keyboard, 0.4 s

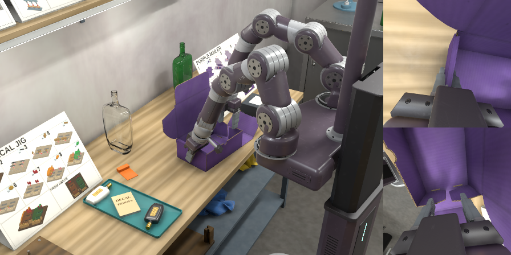R 145 1009 1642, -1 100 2, -74 -2 68, 65. L -11 1070 1477, -27 93 25, 67 -1 74, 14. Base. Camera 1882, 0 53 85, 100 1 0

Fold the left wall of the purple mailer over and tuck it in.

L> f13 s2 x3
